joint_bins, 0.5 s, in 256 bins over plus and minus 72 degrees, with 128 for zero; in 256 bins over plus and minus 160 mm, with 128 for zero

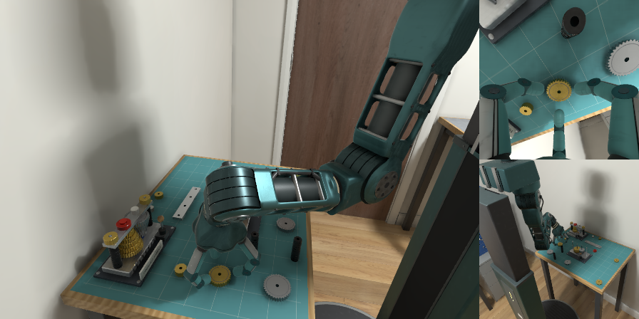R joints -38 7 97 -42 -106 -93, 387 147 22, 1 0 -100, -50 87 0, 52, tips 0 -35 140, 30 17 140, -30 17 140. Torso joints 723. Base. Camera 287 497 461, 16 -87 -47, -98 -20 3

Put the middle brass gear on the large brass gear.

128 128 123 129 131 131 91 128 128 128 128 128 128 128 128 128 128 128 128 128
